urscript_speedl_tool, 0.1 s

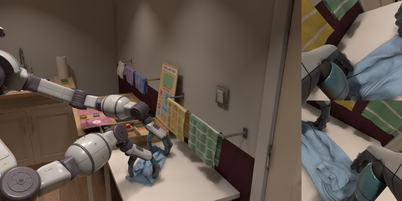R -49 721 1062, 0 100 0, 100 0 5, 86, tips 21 5 153, 30 111 154, 5 111 154. L 32 719 1279, 0 100 2, -94 -1 34, 65, tips 22 -15 153, 30 -101 155, 6 -99 154. Base. Camera 1543, 0 31 95, 100 1 0

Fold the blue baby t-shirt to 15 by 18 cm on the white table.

speedl(in_tool([0.002, -0.057, 0.000, 0.00, 0.01, 0.40]), a=5) # right
rq_move(74) # right
set_thumb([0.000, 0.000, 0.000]) # right
set_index([0.000, 0.000, 0.000]) # right
set_middle([0.000, 0.000, 0.000]) # right
speedl(in_tool([0.015, -0.039, 0.008, 0.01, -0.01, 0.38]), a=5) # left
rq_move(115) # left
set_thumb([0.000, 0.000, 0.000]) # left
set_index([0.000, 0.000, 0.000]) # left
set_middle([0.000, 0.000, 0.000]) # left
set_base([0.000, 0.000, 0.00])
